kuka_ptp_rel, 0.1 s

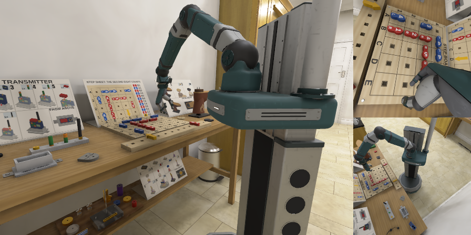R joints 62 48 85 48 -72, 286 -482 65, -60 -9 -79, 78 15 -61, 20, tips 15 23 124, 15 72 125, 6 43 74. Torso joints 672. Base. Camera 292 597 250, -5 -98 -21, -100 5 1

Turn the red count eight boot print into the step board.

PTP_REL {A1 0.20, A2 0.28, A3 -0.18, A4 2.45, A5 -3.28}
GRIP(19.8)
